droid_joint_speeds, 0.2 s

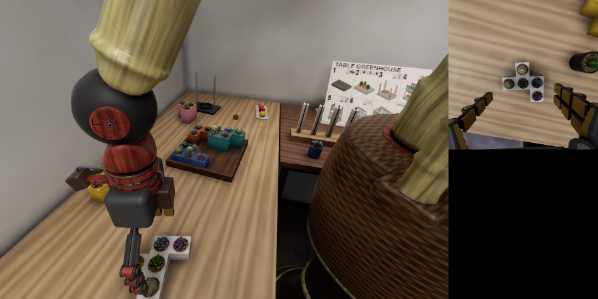R joints -79 26 37 88 0 28 -167, 138 551 90, 0 0 -100, 91 -40 0, 132. Torso joints 366. Base. Camera -101 534 464, 74 -36 -57, -41 -91 4

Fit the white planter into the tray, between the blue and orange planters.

[0.00, 0.06, 0.02, -0.04, 0.00, -0.04, 0.00, 0.00, 0.000, 0.000, 0.000, 0.00]
